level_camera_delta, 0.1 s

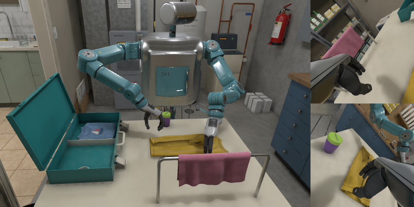R -1 588 905, 0 100 -9, 100 0 -5, 40, tips 15 19 125, 21 74 125, 4 75 126. L 236 575 718, 0 99 -11, 31 10 94, 40, tips 15 -19 124, 21 -74 125, 4 -74 126. Base. Camera 1477, 1 45 89, 100 -1 0

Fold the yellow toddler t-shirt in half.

R501506500500499500501t500500500i500500500m500500500 L478501508502514499501t500500500i500500500m500500500 B500500500
